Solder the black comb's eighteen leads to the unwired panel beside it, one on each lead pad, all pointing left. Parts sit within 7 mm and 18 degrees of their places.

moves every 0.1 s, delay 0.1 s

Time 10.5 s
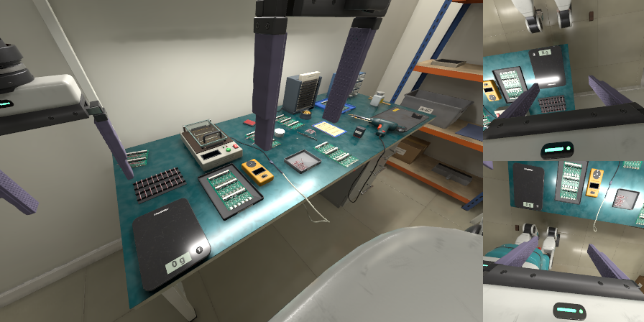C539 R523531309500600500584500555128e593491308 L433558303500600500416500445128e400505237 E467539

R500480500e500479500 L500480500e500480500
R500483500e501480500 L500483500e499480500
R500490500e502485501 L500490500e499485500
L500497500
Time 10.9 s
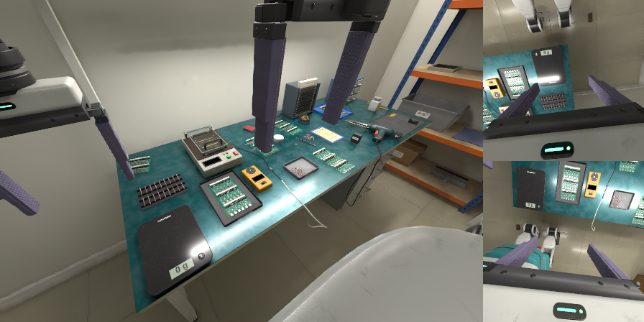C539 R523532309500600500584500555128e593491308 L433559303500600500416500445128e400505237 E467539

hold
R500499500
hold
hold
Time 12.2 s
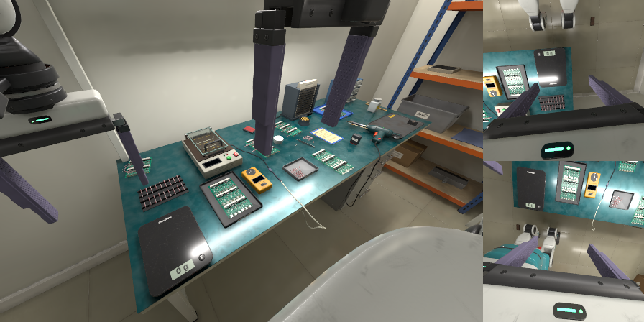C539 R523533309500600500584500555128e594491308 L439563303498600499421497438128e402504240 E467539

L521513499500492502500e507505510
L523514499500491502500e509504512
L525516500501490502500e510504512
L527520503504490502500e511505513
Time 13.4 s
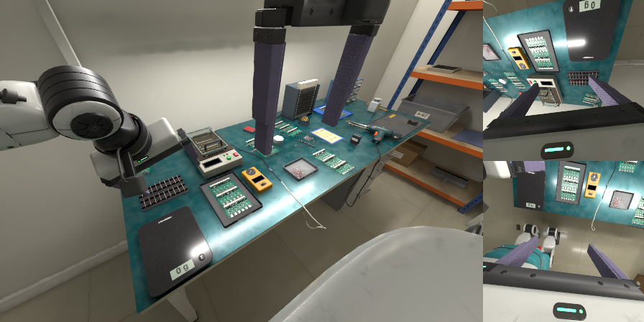C539 R523533309500600500584500555128e594491308 L457575335500585553414527456128e403514247 E467539

L497470539530526513500e482515487
L502467532531527516500e482518487
L506464523531527519500e483517486
L510464513531527522500e484516485
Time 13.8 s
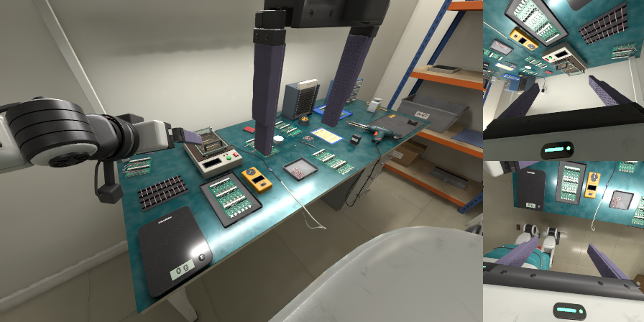C539 R523533309500600500584500555128e594491308 L457563350513555582401516505128e396521242 E467539

L515466503531528524500e485515484
L519470493531528525500
L523475483531527527500
L526481474531527529500
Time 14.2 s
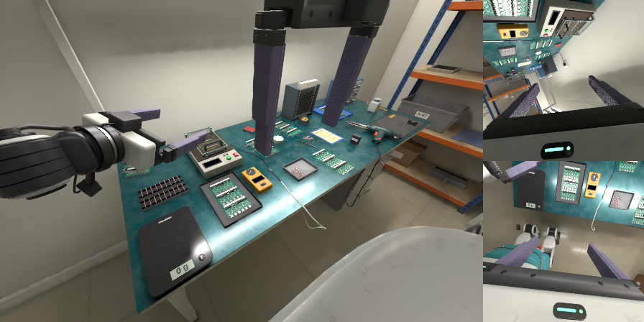C539 R523533309500600500584500555128e594491308 L465549350536524590415468543128e390527235 E467539

L528490465531527530500
L528500457531527531500
L527510451530526531500
L525520448528526531500
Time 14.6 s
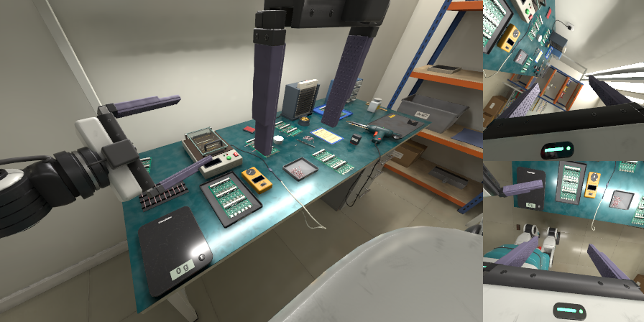C539 R523533309500600500584500555128e594491308 L477546333564509576463416541128e384534227 E467539

L523528447524526529500e493510485
L519534450516525526500e495506489
L513539457506522523500e498500496
L506542467495517520500e502492504
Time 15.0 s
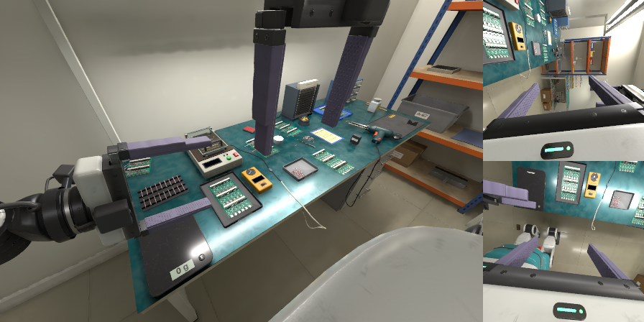C539 R523533309500600500584500555128e594491308 L486559311583521551514402516128e381538220 E467539

L498543477487511519500e504487509
L490540487483504519500e505485511
L484535494483498518500e505484510
L478532498484494518500e505484509
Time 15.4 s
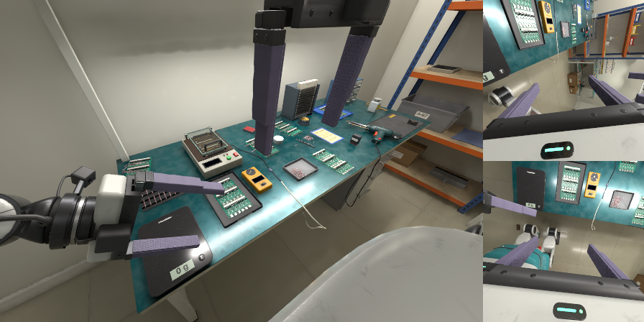C539 R523533309500600500584500555128e594491308 L484577302579552533543415531128e382533222 E467539

L472530501486492519500e507484511
L466528504488489520500e506482508
L460525506490487522500e507485509
L452521506493487524500e506485506
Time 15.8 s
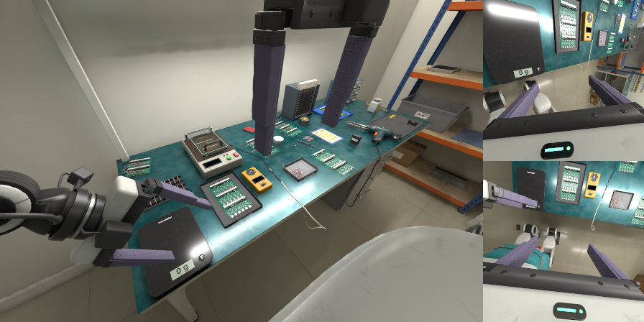C539 R523533309500600500584500555128e594491308 L471591302555578529559439553128e385527226 E467539

L445517505495487526500e505485504
L442511503497488526500e505486503
L442504501500490526500e504488501
L444499500501492525500e503492501
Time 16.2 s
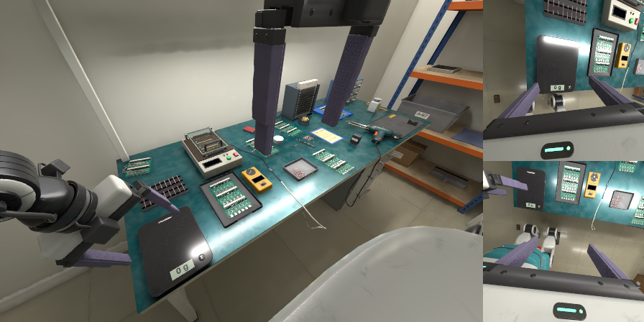C539 R523533309500600500584500555128e594491308 L446597304516594530565467568128e387521228 E467539

L449494499501493523500e502493500
L454490499502494521500e502493500
L459488499502495519500e502494500
L464487499502495516500e502495500
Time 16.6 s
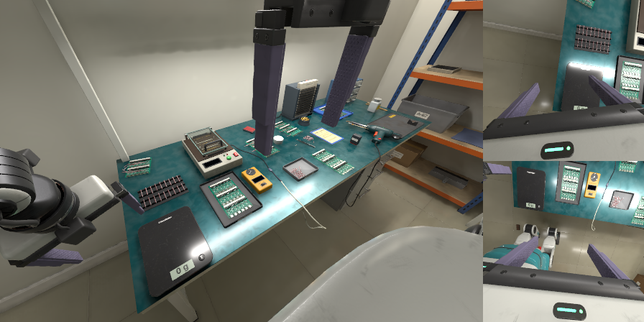C539 R523533309500600500584500555128e594491308 L424593304481593533565487575128e387518227 E467539

L470487499502495514500e502496501
L475487499503495512500e502496501
L480489499503496510500e501497500
L485491500502497508500e500499500
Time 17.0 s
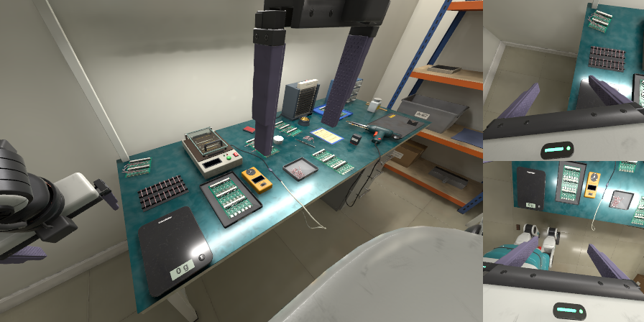C539 R523533309500600500584500555128e594491308 L412588303460585534561497579128e388516227 E467539

L490493500501498505500
L494496500500499503500
L497498500
hold
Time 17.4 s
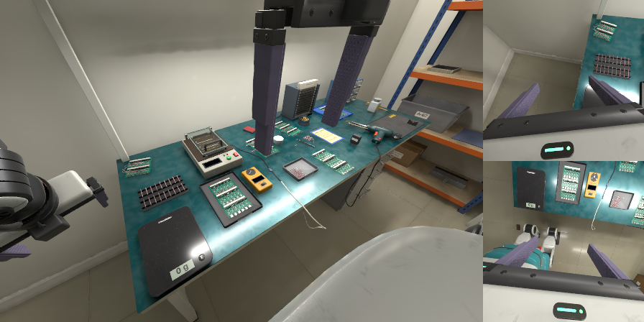C539 R523533309500600500584500555128e594491308 L407585303454582534559500581128e388515227 E467539

hold
R500506508500502500500e500506506
R500512517500504500500e500513512
R501519529501507500500
R501525538501511500500
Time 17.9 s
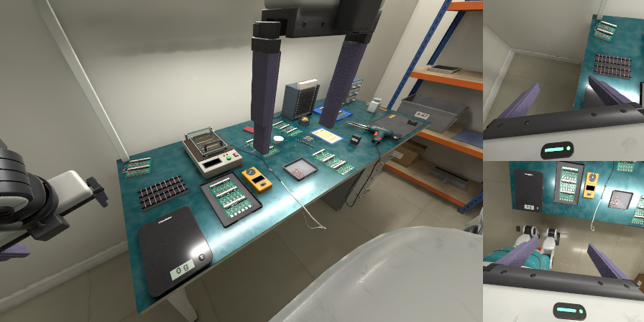C539 R523536313500600500585500552128e594493311 L407585303454582534559500581128e388515227 E467539

R500530545501514500500
R501533551502515500500
R501535553502517500500e499513510
R501535553503518500500e496509509
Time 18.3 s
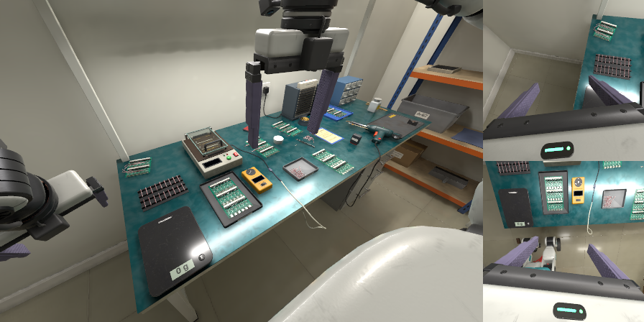C539 R523548332500600501594499535128e594501316 L407585303454582534559500581128e388515227 E467539

R501534553503518500500e493509510
R500535553503518501500e490509511
R500535553503518501500e488514514
R501534553503518500500e485516516
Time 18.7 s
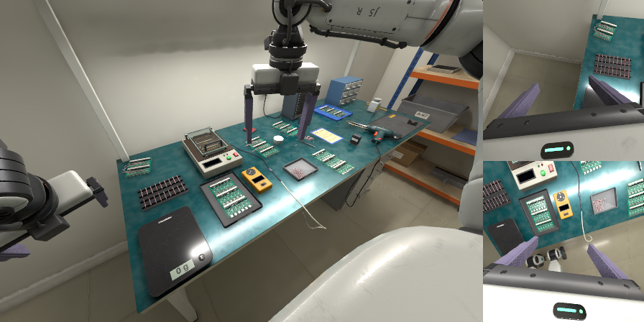C539 R523564355501600503600499508128e590505321 L407585303454582534559500581128e388515227 E467539

R501534553503518500500e481516517
R500535553503518500500e479518517
R500535553503518501500
R500534553503516501500
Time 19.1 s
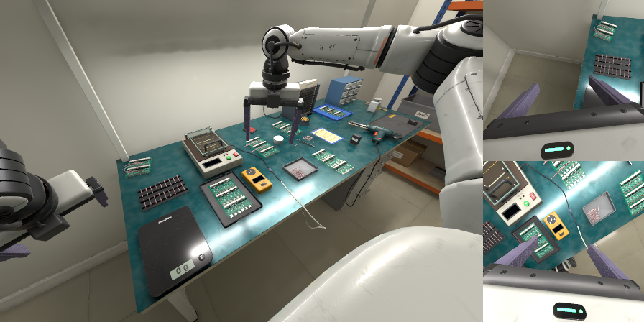C539 R524579378503600505598498480128e581512328 L407585303454582534559500581128e388515227 E467539

R500530548503513500500
R500526541503511500500
R499519530502508500500
R499512521502505500500
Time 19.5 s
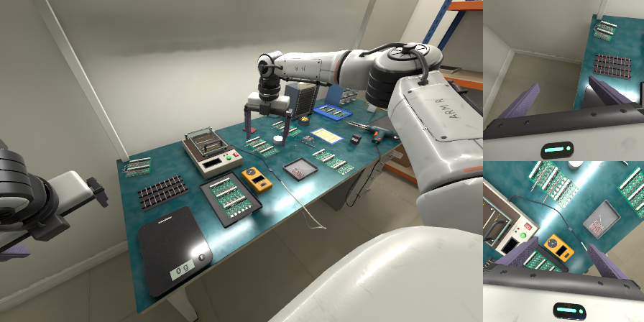C539 R524593398504600506592499460128e568520335 L407585303454582534559500581128e388515227 E467539

R499505511
hold
hold
R499500500
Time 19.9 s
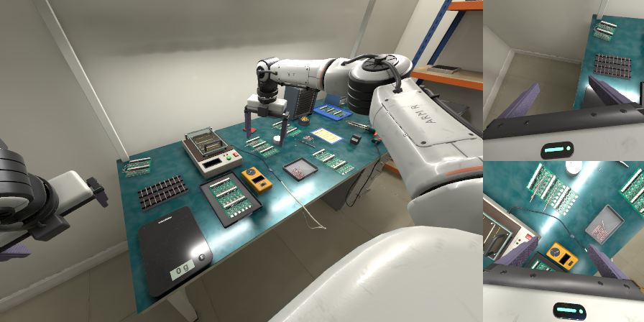C539 R524596404504600508590499456128e562523336 L407585303454582534559500581128e388515227 E467539

hold
hold
E502500
E516503
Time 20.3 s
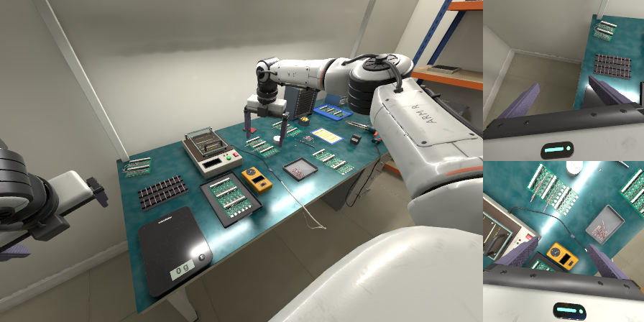C539 R524596404504600508590500456128e562523336 L407585303454582534559500581128e388515227 E467539

E543508
E577514
E608519
E629523
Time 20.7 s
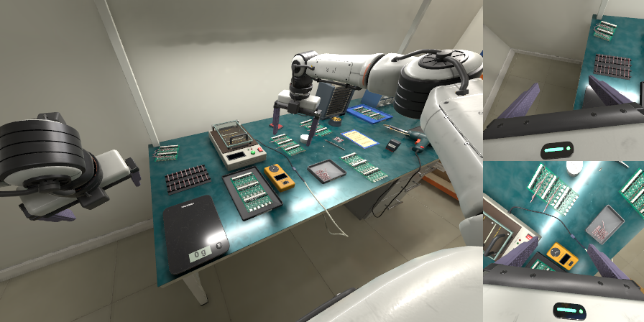C541 R560596396506600507578500438128e583522321 L425584322462582543575500566128e390514252 E479541

E638524
E634524
E617521
E588516
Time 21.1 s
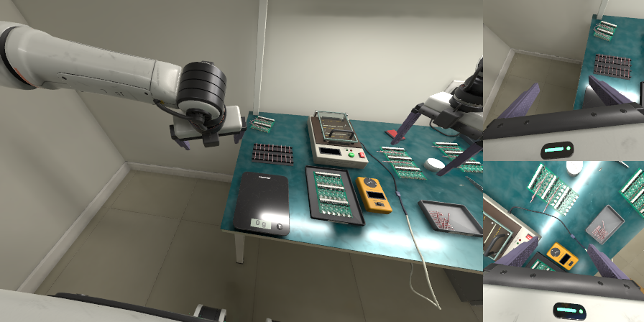C547 R641594337509600503531500405128e619520262 L488582351492582557599500514128e420512312 E513547

E553509
hold
hold
hold
